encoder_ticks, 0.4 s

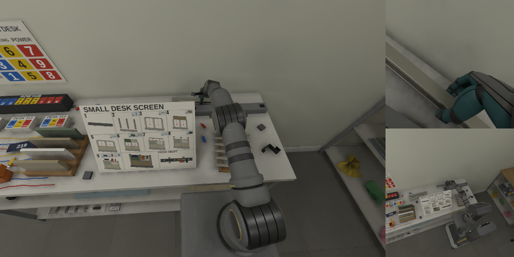R joints -8 67 -10 52 25 24 -3, 710 64 18, 2 17 -99, 100 -9 0, 28, tips 13 18 105, 17 59 105, 4 58 105. Torso joints 581. Base. Camera 14 154 694, 59 -4 -81, -6 -100 0
1956,2814,1929,2645,2328,2318,2011,28,13,18,105,17,59,105,4,58,105,581,0,0,2048

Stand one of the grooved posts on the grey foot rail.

1956,2814,1929,2645,2328,2318,2011,15,13,25,105,17,53,105,4,51,105,581,0,0,2048
